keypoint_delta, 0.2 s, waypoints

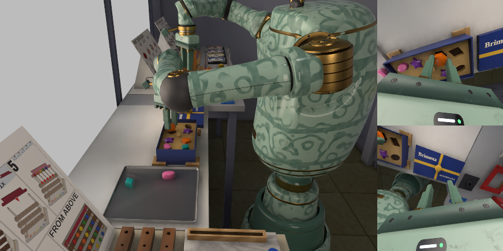R -9 295 1155, 0 100 0, -47 0 88, 36. L -66 437 920, 0 100 1, 55 -1 83, 28. Base. Camera 1367, -1 43 90, 100 1 0

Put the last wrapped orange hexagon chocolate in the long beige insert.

R500500500 L501506501497500495502500503 B500500500
